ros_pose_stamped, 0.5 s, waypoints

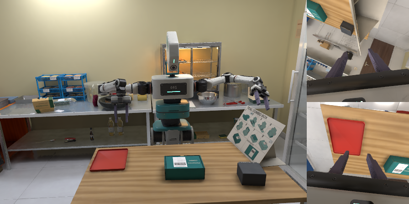R 394 -386 251, 34 -2 -94, 5 100 0, 60. L 367 593 307, 84 -22 -49, -7 86 -50, 70. Base. Camera 1769 -197 768, -96 2 -27, 3 100 -3
right_pose: {position: {x: 0.3942, y: -0.3857, z: 0.2507}, orientation: {x: 0.024, y: 0.985, z: -0.004, w: 0.173}}
right_gripper: {position: 0.0600}
left_pose: {position: {x: 0.3666, y: 0.5929, z: 0.3075}, orientation: {x: -0.155, y: 0.850, z: -0.214, w: 0.456}}
left_gripper: {position: 0.0700}
base: {forward: 0.0000, left: 0.0000, turn_left: 0.000}

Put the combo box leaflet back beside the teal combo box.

right_pose: {position: {x: 0.3946, y: -0.3856, z: 0.2503}, orientation: {x: 0.025, y: 0.985, z: -0.005, w: 0.173}}
left_pose: {position: {x: 0.3986, y: 0.5663, z: 0.2516}, orientation: {x: -0.156, y: 0.851, z: -0.211, w: 0.455}}
left_gripper: {position: 0.0100}
base: {forward: 0.0002, left: 0.0001, turn_left: 0.000}
